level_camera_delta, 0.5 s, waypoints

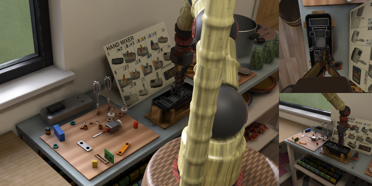R 214 919 1475, 0 100 0, -70 0 71, 0. Base. Camera 1038, 2 55 84, 100 -5 0

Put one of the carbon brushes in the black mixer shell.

R467469476500506500532 B500500500
